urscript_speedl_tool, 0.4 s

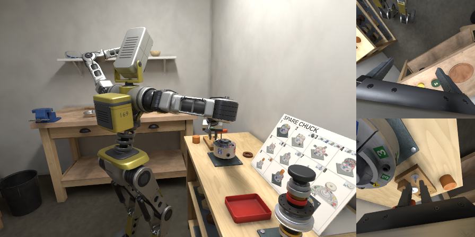R 197 424 1019, 11 91 39, -97 1 26, 20. L -319 98 1386, 0 100 0, -78 0 62, 110. Base. Camera 509, -1 28 96, 100 3 0

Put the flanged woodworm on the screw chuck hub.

speedl(in_tool([0.000, -0.003, 0.037, -0.01, 0.00, 0.05]), a=5) # right
rq_move(208) # right
speedl(in_tool([0.000, 0.000, 0.000, 0.00, 0.00, 0.00]), a=5) # left
rq_move(0) # left
set_base([0.000, 0.000, 0.000])
